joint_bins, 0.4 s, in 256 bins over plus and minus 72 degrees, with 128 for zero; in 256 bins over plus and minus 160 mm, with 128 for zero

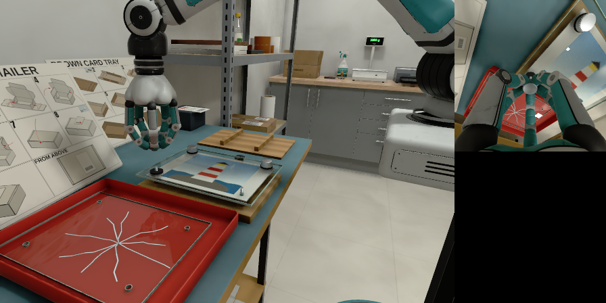R joints -31 41 77 0 62 -139, 611 328 109, 0 0 -100, -98 18 0, 21, tips 0 -18 145, 17 -5 146, 11 15 145, -11 15 145, -17 -6 146. Torso joints 662. Base. Camera 168 779 315, 46 -82 -34, -87 -50 3

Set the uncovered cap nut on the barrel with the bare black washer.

126 127 130 128 127 126 9 128 128 128 128 128 128 128 128 128 128 128 128 128 128 128 128 128 128 128
